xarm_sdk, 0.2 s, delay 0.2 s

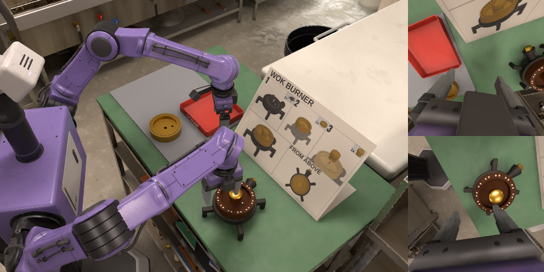R 534 -108 164, -1 -1 -100, 97 24 -1, 75. L 581 170 165, 0 0 -100, 0 -100 0, 94. Base. Camera 408 -650 1056, 9 64 -76, 99 -14 0
right.set_servo_cartesian([533.8, -108.1, 163.6, -179.1, 0.1, 104.1])
right.set_gripper_position(678)
left.set_servo_cartesian([581.1, 169.8, 165.5, -180.0, -0.1, 0.0])
left.set_gripper_position(850)
base.move(0.0, 0.0, 0.0)

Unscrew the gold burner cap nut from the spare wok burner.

right.set_servo_cartesian([583.4, -78.7, 132.3, -179.8, -0.2, 80.7])
left.set_servo_cartesian([581.2, 169.7, 165.7, -180.0, 0.0, 0.0])
